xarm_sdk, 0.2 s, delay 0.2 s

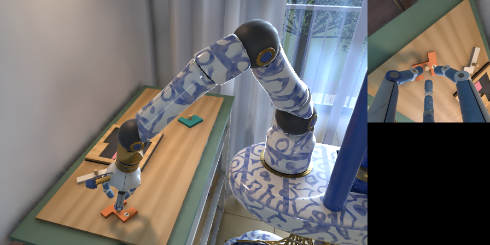R 509 274 84, 33 -3 -94, 35 -92 16, 27, tips 0 -22 146, 19 11 146, -19 11 146. Base. Camera 162 789 729, 23 -80 -56, -96 -27 -2
arm.set_servo_cartesian([509.3, 274.1, 84.3, 170.6, -16.8, 23.8])
arm.set_gripper_position(162)
arm.move_thumb(0.0, -21.5, 146.2)
arm.move_index(18.6, 10.8, 146.5)
arm.move_middle(-18.7, 10.6, 146.4)
base.move(0.0, 0.0, 0.0)

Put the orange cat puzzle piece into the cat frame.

arm.set_servo_cartesian([510.7, 272.4, 78.1, 170.8, -16.7, 23.6])
arm.move_thumb(0.0, -21.0, 146.1)
arm.move_index(18.3, 10.6, 146.1)
arm.move_middle(-18.4, 10.6, 146.0)
